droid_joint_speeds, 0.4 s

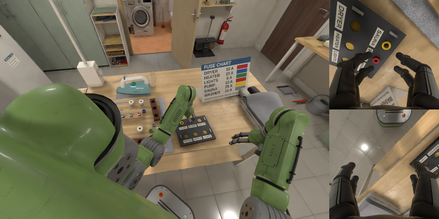R joints -8 -12 85 39 122 145 40, 511 -138 158, 0 0 -100, 0 100 0, 126, tips 18 -74 147, 18 74 147, -18 74 147, -18 -74 147. L joints 4 1 33 81 134 133 28, 542 215 70, 17 -4 -99, 18 98 -1, 53, tips 18 34 147, 18 -35 147, -18 -33 146, -18 33 146. Torso joints 812. Base. Head 37 53. Camera 94 45 764, 48 37 -80, 60 -80 0

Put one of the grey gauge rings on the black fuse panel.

[0.00, 0.01, -0.01, -0.01, 0.00, 0.00, 0.00, 0.00, 0.000, 0.000, 0.000, 0.000, 0.000, 0.000, 0.000, 0.000, 0.000, 0.000, 0.000, 0.000, 0.41, -0.56, 0.20, 0.51, -0.15, 0.20, -0.04, 0.60, 0.000, 0.000, 0.000, 0.000, 0.000, 0.000, 0.000, 0.000, 0.000, 0.000, 0.000, 0.000, 0.000, 0.000, 0.000, 0.000, 0.00, 0.00]
